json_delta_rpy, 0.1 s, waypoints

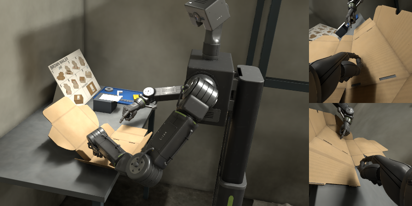R 433 -298 888, 28 32 -90, 56 71 43, 0, tips 28 65 79, 24 92 102, 4 34 54, -8 31 50, -19 32 45. L 448 64 867, -2 -2 -100, -24 97 -2, 0, tips 27 -66 79, 24 -93 101, 4 -33 54, -8 -31 50, -18 -32 46. Base. Camera 82 1271 1699, 12 -91 -39, -98 -16 7

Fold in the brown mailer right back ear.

{"right": {"position": {"x": 48.4, "y": -5.3, "z": -13.2}, "rotation": {"roll": 1.5, "pitch": -2.2, "yaw": 3.5}, "thumb": {"thumb_x": 0.0, "thumb_y": 0.1, "thumb_z": -0.2}, "index": {"index_x": -0.6, "index_y": -1.0, "index_z": 0.4}, "middle": {"middle_x": 0.0, "middle_y": 0.0, "middle_z": -0.1}, "ring": {"ring_x": 0.0, "ring_y": 0.1, "ring_z": -0.1}, "little": {"little_x": 0.1, "little_y": 0.0, "little_z": 0.0}}, "left": {"position": {"x": 0.3, "y": 0.8, "z": -5.5}, "rotation": {"roll": 1.4, "pitch": 0.3, "yaw": -0.1}, "thumb": {"thumb_x": 0.9, "thumb_y": 0.1, "thumb_z": 0.8}, "index": {"index_x": -0.9, "index_y": 3.9, "index_z": 1.5}, "middle": {"middle_x": 0.0, "middle_y": 0.0, "middle_z": -0.1}, "ring": {"ring_x": 0.1, "ring_y": -0.2, "ring_z": 0.5}, "little": {"little_x": 0.1, "little_y": -0.1, "little_z": 0.1}}, "base": {"forward": 0.2, "left": -0.3, "turn_left": 0.0}}
